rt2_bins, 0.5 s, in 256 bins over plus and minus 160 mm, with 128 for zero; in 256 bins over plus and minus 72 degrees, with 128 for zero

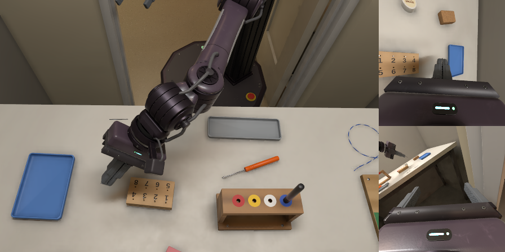R 337 -85 9, 87 45 -20, 37 -86 -34, 110. L 690 421 99, 68 -5 -73, 58 -58 57, 1. Camera 715 679 721, -32 -37 -87, -81 59 5

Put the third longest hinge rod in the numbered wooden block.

0 128 128 128 128 128 128 0 103 153 125 187 147 109 255
